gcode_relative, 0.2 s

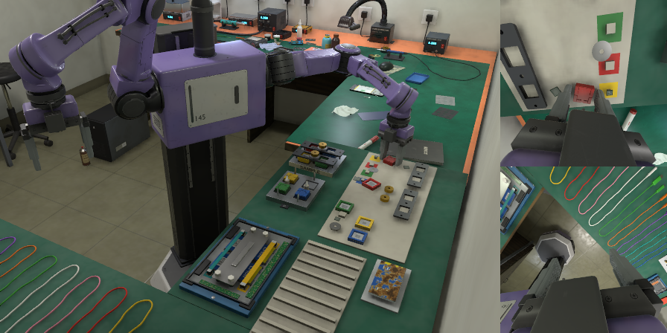R 365 -459 1090, 0 0 -100, 0 -100 0, 94. L 382 485 822, 0 0 -100, -96 -28 0, 45. Base. Camera 1260 -489 1563, -75 40 -53, 47 88 -1

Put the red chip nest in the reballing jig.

T2 G91 G1 X0.1 Y0.0 Z-0.3 A0.0 B0.0 C0.0 S29.4
